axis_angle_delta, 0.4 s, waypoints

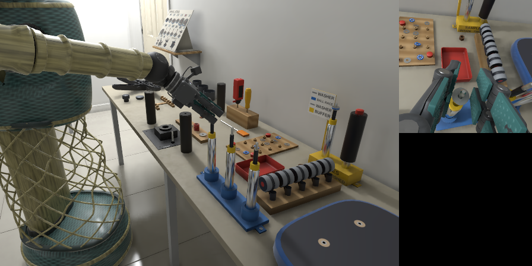R 748 -321 257, 75 15 -65, 19 -98 -1, 26. Base. Camera 755 -1142 561, -6 91 -42, 100 6 0

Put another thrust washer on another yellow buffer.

position: 0.0 0.0 0.0; gripper: 3.9
